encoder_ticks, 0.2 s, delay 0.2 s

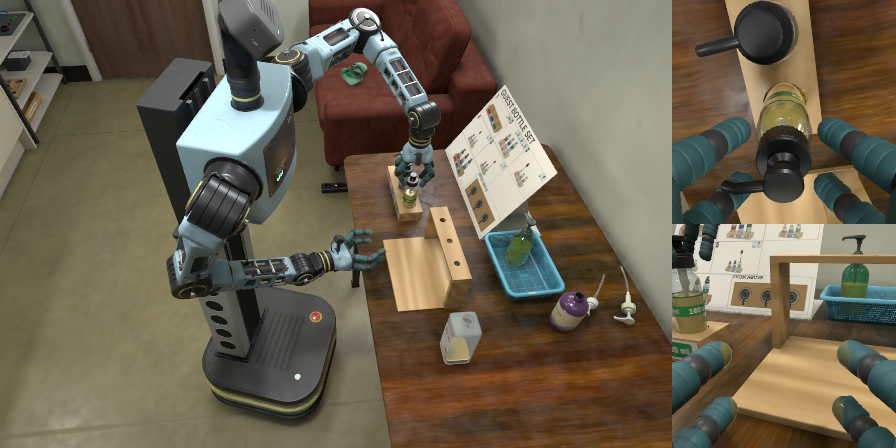R joints -30 3 -35 93 -12 21 87, 335 72 74, 79 61 -5, 61 -80 0, 59, tips 19 -37 131, 19 38 131, -19 38 131, -19 -37 131. L joints 100 69 -122 115 -96 67 55, 407 296 145, 0 -2 -100, 99 16 -1, 36, tips 19 26 131, 19 -26 131, -19 -26 131, -19 26 131. Torso joints 709. Base. Camera 426 -781 1132, -15 64 -75, 97 23 0
1707,2087,1651,3107,1915,2282,3033,59,19,-37,131,19,38,131,-19,38,131,-19,-37,131,3188,2831,657,3357,959,2812,2679,36,19,26,131,19,-26,131,-19,-26,131,-19,26,131,709,0,0,2048

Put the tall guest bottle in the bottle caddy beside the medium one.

1614,2150,1653,3246,1919,2256,3027,58,19,-37,131,19,38,131,-19,38,131,-19,-37,131,3259,2816,728,3402,1036,2923,2721,80,19,48,131,19,-48,131,-19,-48,131,-19,48,131,709,0,0,2048
